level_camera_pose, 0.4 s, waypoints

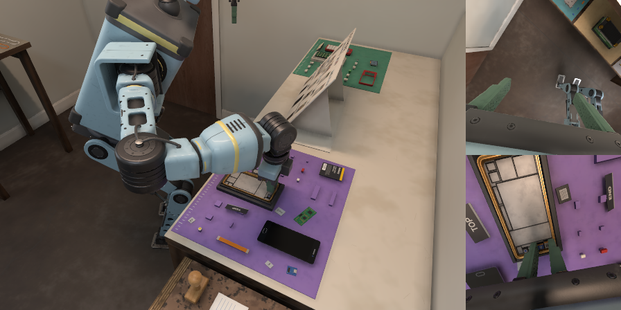R 113 654 586, 4 99 9, 45 -10 89, 18. L 6 480 1451, 0 100 0, 1 0 -100, 110. Base. Camera 689, 0 68 74, 100 0 0
R528663396504599509545490589018 L502620613500600500501500400110 B500500500

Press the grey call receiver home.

R528664397504600509545490589018
